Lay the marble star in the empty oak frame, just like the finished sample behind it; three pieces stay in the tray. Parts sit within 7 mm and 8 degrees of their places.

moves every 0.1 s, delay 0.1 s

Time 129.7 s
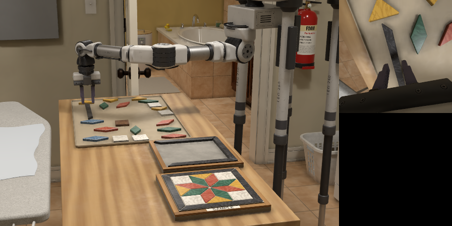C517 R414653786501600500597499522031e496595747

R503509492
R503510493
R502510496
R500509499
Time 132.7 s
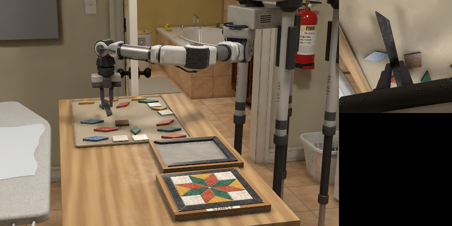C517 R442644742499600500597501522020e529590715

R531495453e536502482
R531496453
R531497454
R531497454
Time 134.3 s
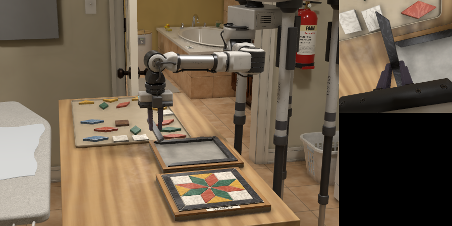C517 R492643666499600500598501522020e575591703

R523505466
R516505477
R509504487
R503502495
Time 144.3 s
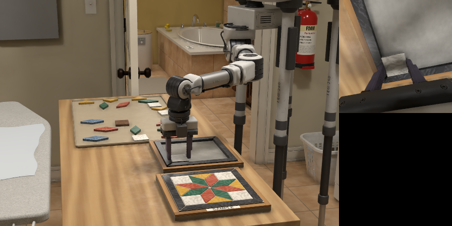C517 R509656639499600502598501522053e573597703

R500500500
hold
hold
hold
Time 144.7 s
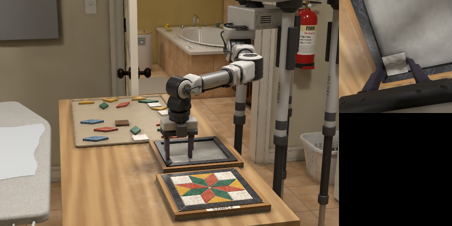C517 R508656639499600502598501522060e573597703

R500499500
R499494501
R497487504
R493480512
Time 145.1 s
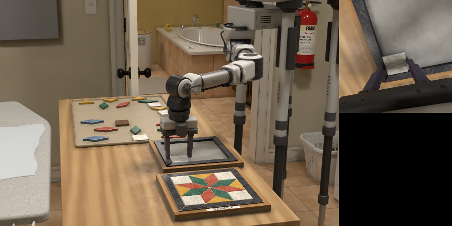C517 R508655640499600502598501522060e573596703

R487477521500500500505
R481479532
R476482540500499500500
R474487545
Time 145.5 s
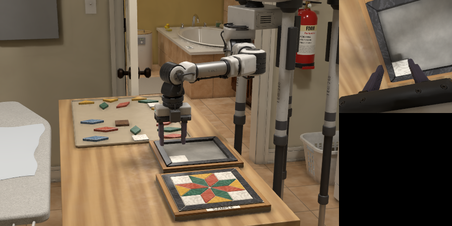C517 R502646649499600501598501522060e575592703

R473491546500499500500
R473495546500499500500
R472498546500499500500
R472501546500499500500
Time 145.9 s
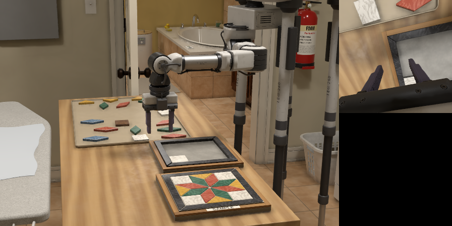C517 R490643670499600500597500524065e575588703

R472503546
R473506546500499500500
R474510544
R478515538500499500500
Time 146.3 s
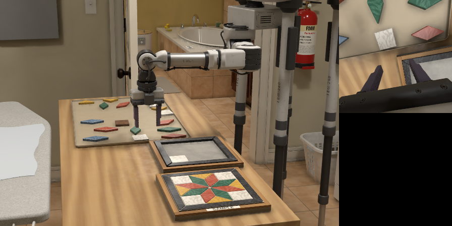C517 R479645689500600500597500525065e569589704

R482517530
R489516518
R495512508
R499506502
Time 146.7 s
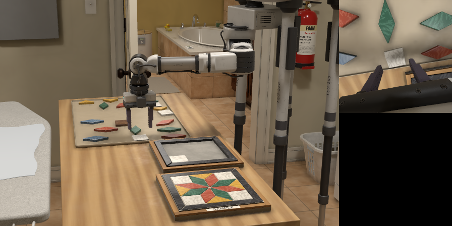C517 R474651697500600500597500526065e565591704

hold
R500500500
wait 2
R500506500500499500500
R500511500
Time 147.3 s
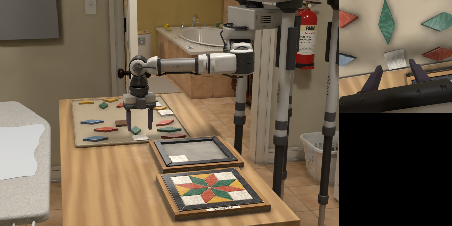C517 R474652697500600500597500526065e565592704

R501516500
R501516500
R500514500
R500510500
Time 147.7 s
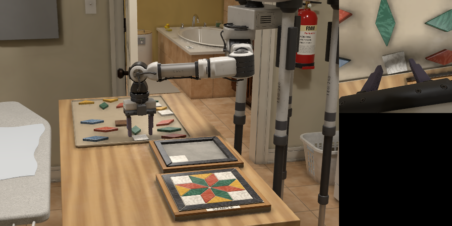C517 R474658697500600500596500527065e565594703

hold
hold
R500500500
R500500500500500500482
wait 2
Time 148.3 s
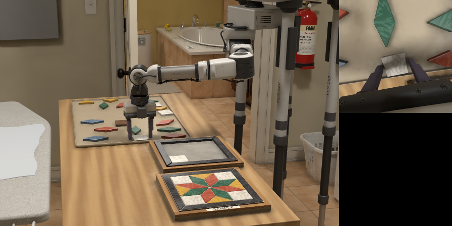C517 R474660697500600500596500527065e565595703

hold
hold
hold
R500500500500500500493
R500500500500500500504
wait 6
R500494500
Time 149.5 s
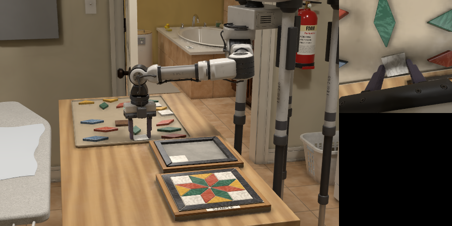C517 R474660697500600500596500527053e565595703

R501487499
R505478495
R511473489
R520471481500501500500
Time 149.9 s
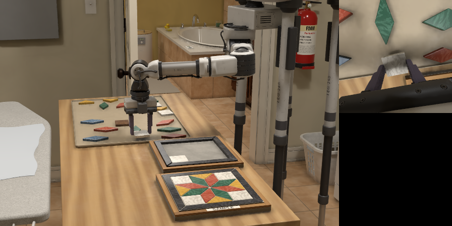C517 R476652695500600500596500526053e567592703

R527476475
R532483470500501500500
R535492468501501500500
R536500467500502500500
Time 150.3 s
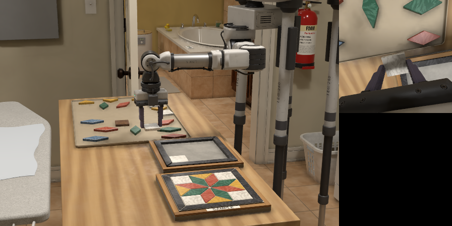C517 R488645684499600500597500525053e578588704

R535507469
R529514474500501500500
R522518480500501500500
R512516488
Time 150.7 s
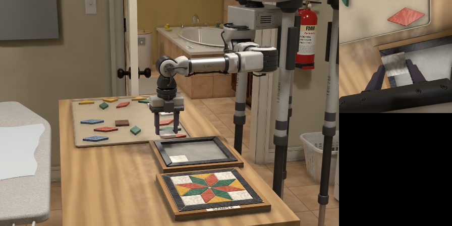C517 R500650673499600500597501523053e587591704

R505511495
R501506499
hold
hold
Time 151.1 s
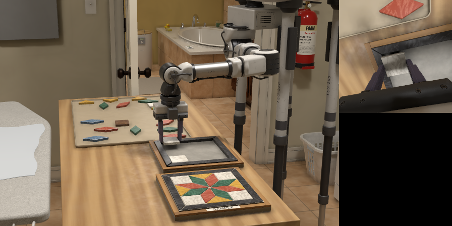C517 R502653672499600500597501523053e587592704

hold
R500502500501501499500
R500504500
R500506501
R500507501
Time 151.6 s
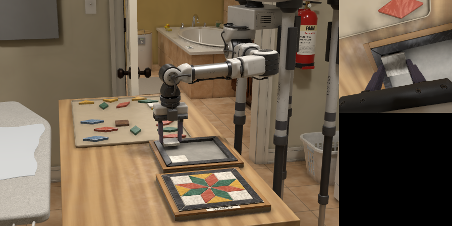C517 R502655672500600501598500522053e587593704

R499505501
R498503501
hold
hold
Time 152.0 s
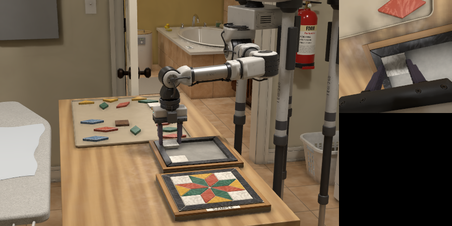C517 R501656672500600501598500522053e586594704

R500500500
hold
hold
R500500500500500500510
R500500500500500500507
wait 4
